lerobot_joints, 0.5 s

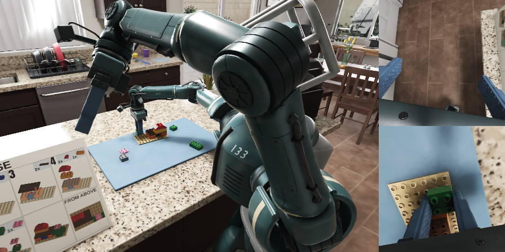R joints 72 80 -75 65 -91 86 -38, 402 -630 51, 0 1 -100, 39 -92 -1, 30. L joints 156 5 -119 79 -61 104 -118, 433 96 451, 39 49 -78, 28 -87 -41, 110. Torso joints 437. Base. Camera 300 500 646, -13 -88 -46, -99 14 1
{"right_j1.pos": 71.5, "right_j2.pos": 80.3, "right_j3.pos": -74.8, "right_j4.pos": 65.0, "right_j5.pos": -90.8, "right_j6.pos": 85.8, "right_j7.pos": -38.5, "right_grip.pos": 28, "left_j1.pos": 156.2, "left_j2.pos": 5.3, "left_j3.pos": -118.8, "left_j4.pos": 79.2, "left_j5.pos": -61.0, "left_j6.pos": 104.4, "left_j7.pos": -117.5, "left_grip.pos": 100, "t1.pos": 437.3, "forward.pos": 0.0, "left.pos": 0.0, "turn_left.pos": 0.0}

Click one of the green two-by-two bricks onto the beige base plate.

{"right_j1.pos": 71.0, "right_j2.pos": 80.3, "right_j3.pos": -75.1, "right_j4.pos": 65.1, "right_j5.pos": -91.0, "right_j6.pos": 84.9, "right_j7.pos": -37.7, "right_grip.pos": 0, "left_j1.pos": 156.2, "left_j2.pos": 5.3, "left_j3.pos": -118.8, "left_j4.pos": 79.1, "left_j5.pos": -61.0, "left_j6.pos": 104.4, "left_j7.pos": -117.5, "left_grip.pos": 100, "t1.pos": 437.3, "forward.pos": 0.0, "left.pos": 0.0, "turn_left.pos": 0.0}
